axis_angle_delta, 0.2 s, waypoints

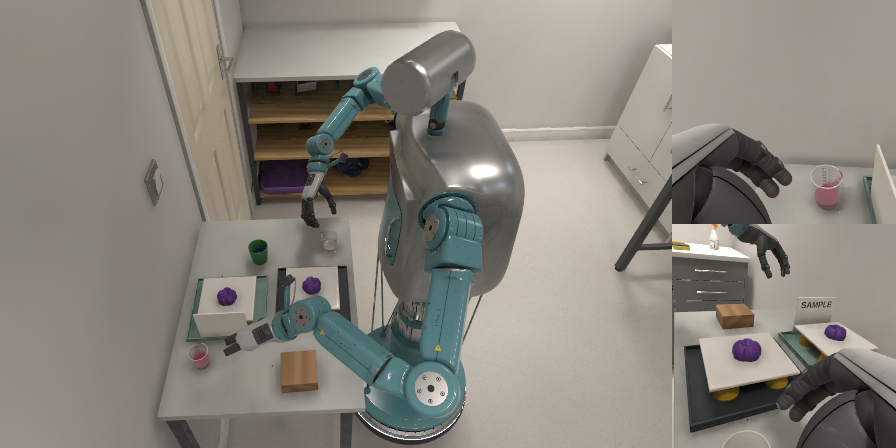R 300 -162 112, -36 40 -84, 71 71 4, 65, tips 15 7 125, 21 87 125, 4 87 126. L 493 279 158, 30 -47 -83, -86 -50 -3, 65, tips 15 -7 125, 22 -86 126, 4 -86 126. Base. Camera 311 892 1118, -3 -71 -70, -100 5 -1

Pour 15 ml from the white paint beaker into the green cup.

right position: -1.1 -0.7 3.1; rotation: 0.63 0.60 0.50 0.2; gripper: 6.5; thumb: 0.0 0.0 0.0; index: 0.0 0.0 0.0; middle: 0.0 -0.1 0.0
left position: 0.0 0.0 0.0; gripper: 6.5; thumb: 0.0 0.1 0.0; index: 0.0 0.0 0.0; middle: 0.0 0.0 0.0
base: 0.0 0.0 0.0
